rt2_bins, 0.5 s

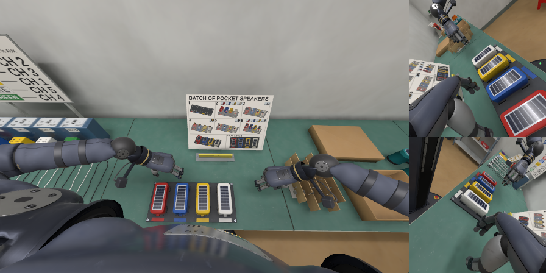R 330 -215 88, 0 0 -100, -19 98 0, 52, tips 15 13 124, 24 80 126, 6 80 126, -10 40 66, -21 39 60. L 293 206 113, 0 0 -100, -17 99 0, 82, tips 15 2 124, 24 -96 125, 6 -96 125, -10 -40 66, -22 -39 60. Base. Camera 122 14 681, 57 11 -81, 20 -98 0

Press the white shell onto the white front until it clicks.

1 128 128 128 128 128 128 118 128 128 128 128 128 128 128 128 128 128 128 128 128 128 128 128 128 128 128 128 128 35 128 128 128 128 128 128 128 128 128 128 128 128 128 128 128 128 128 128
